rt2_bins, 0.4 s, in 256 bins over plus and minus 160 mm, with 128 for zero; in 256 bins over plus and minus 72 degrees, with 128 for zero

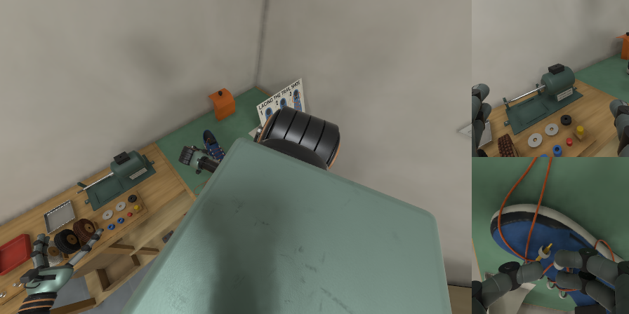R 413 -419 888, -9 -53 -85, 99 5 -14, 11, tips 0 -16 129, 12 12 130, -12 12 130. L 588 134 1075, 62 -76 -19, -78 -59 -20, 126, tips 0 75 145, 12 -74 147, -12 -74 147. Base. Head -62 57. Camera 85 -62 1649, 25 -48 -84, -89 -46 0

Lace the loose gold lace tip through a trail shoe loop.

0 125 127 106 128 128 128 234 128 128 128 128 128 128 128 128 128 128 128 128 128 128 128 0 128 128 128 128 128 128 128 128 128 128 128 128 128 128
